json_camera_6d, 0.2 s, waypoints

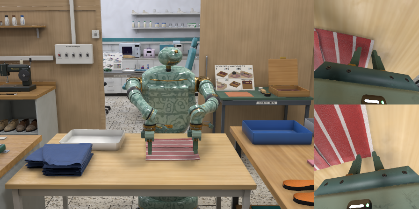R -39 254 1747, 1 98 22, -1 22 -98, 32. L 208 249 1746, -1 98 22, -1 22 -98, 32. Base. Camera 1490, -1 -97 -23
{"right": {"position": [-0.039, 0.254, 1.747], "rotation": [1.000, -0.002, -0.013, -0.013, 0.221, -0.975], "gripper": 0.032}, "left": {"position": [0.208, 0.249, 1.746], "rotation": [1.000, 0.009, -0.012, -0.013, 0.217, -0.976], "gripper": 0.032}, "base": [0.000, 0.000, 0.000]}

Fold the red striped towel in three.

{"right": {"position": [-0.041, 0.255, 1.746], "rotation": [1.000, 0.000, -0.014, -0.014, 0.217, -0.976], "gripper": 0.032}, "left": {"position": [0.208, 0.249, 1.746], "rotation": [1.000, 0.008, -0.012, -0.013, 0.215, -0.976], "gripper": 0.032}, "base": [0.000, 0.000, 0.000]}
